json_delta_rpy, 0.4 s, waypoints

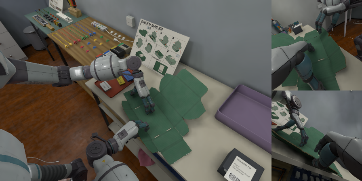R 482 -73 51, 63 -1 -78, 78 -2 63, 29, tips 20 29 153, 29 79 155, 6 78 154. L 595 94 8, -19 -1 -98, 0 100 -1, 119, tips 22 32 141, 30 -142 144, 9 -152 137. Base. Camera 295 -381 778, 33 57 -75, 81 -58 -7

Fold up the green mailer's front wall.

{"right": {"position": {"x": 37.0, "y": -3.6, "z": 17.1}, "rotation": {"roll": 0.3, "pitch": 10.5, "yaw": -0.3}, "grip": 0.32, "thumb": {"thumb_x": 1.9, "thumb_y": -6.0, "thumb_z": -2.0}, "index": {"index_x": 0.5, "index_y": 10.4, "index_z": -0.1}, "middle": {"middle_x": 0.0, "middle_y": 11.5, "middle_z": -0.1}}, "left": {"position": {"x": -2.5, "y": -0.6, "z": -15.2}, "rotation": {"roll": 1.8, "pitch": 1.1, "yaw": 0.2}, "thumb": {"thumb_x": -0.9, "thumb_y": -9.5, "thumb_z": 4.7}, "index": {"index_x": 0.0, "index_y": 0.8, "index_z": 0.4}, "middle": {"middle_x": -3.0, "middle_y": 3.1, "middle_z": 3.7}}, "base": {"forward": 0.1, "left": 0.0, "turn_left": 0.0}}
